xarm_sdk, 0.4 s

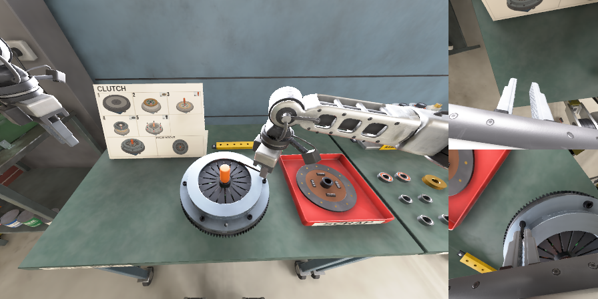R 383 -117 140, 0 0 -100, -84 54 0, 5. L 420 418 233, 0 0 -100, -34 -94 1, 24. Base. Head 0 45. Camera 121 0 495, 71 0 -71, 0 -100 0
right.set_servo_cartesian([382.7, -117.2, 140.3, 179.9, 0.2, -123.0])
right.set_gripper_position(40)
left.set_servo_cartesian([419.9, 418.4, 232.7, 179.7, 0.2, -20.1])
left.set_gripper_position(183)
base.move(0.0, 0.0, 0.0)
head.move(0.1, 45.0)

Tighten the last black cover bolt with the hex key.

right.set_servo_cartesian([384.1, -118.4, 138.1, 179.9, 0.1, -143.6])
right.set_gripper_position(0)
left.set_servo_cartesian([420.0, 418.5, 232.7, 179.7, 0.2, -20.1])
base.move(0.1, 0.1, 0.0)
